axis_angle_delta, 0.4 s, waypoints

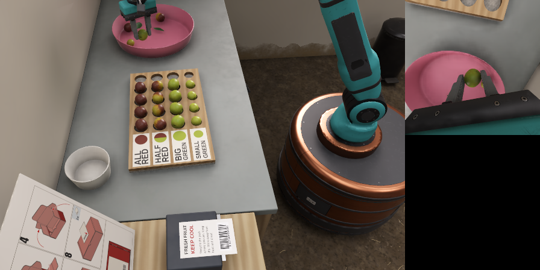R 906 -91 89, 0 0 -100, 87 50 0, 37. Camera 703 901 721, -1 -64 -77, -100 1 0

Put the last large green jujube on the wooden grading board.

position: -9.7 13.2 -0.7; rotation: -0.68 0.73 -0.03 0.2; gripper: 3.4
